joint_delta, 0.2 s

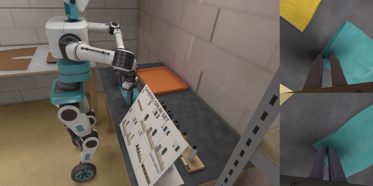R joints 97 48 -125 119 78 -61 -64, 368 -215 18, 0 0 -100, 69 73 0, 10. L joints 86 11 -110 102 -99 71 -40, 361 -1 19, 0 0 -100, 73 -68 0, 16. Torso joints 386. Base. Camera 124 -1129 714, 27 79 -55, 96 -29 5

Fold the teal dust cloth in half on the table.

R501502502501502497497513 L501501500503500500502509 T499 B500500500
